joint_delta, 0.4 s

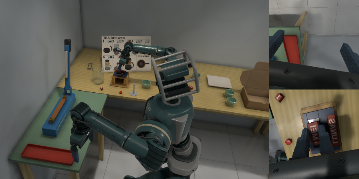R joints 126 67 -123 87 -77 73 2, 523 -430 903, 30 8 -95, 25 -97 0, 18. L joints 22 134 -5 103 135 -99 7, 284 435 1075, 0 0 -100, 0 100 0, 110. Torso joints 243. Base. Camera -98 962 1897, 26 -75 -61, -92 -37 7

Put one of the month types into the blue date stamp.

R479509496515485467507482 B500500500
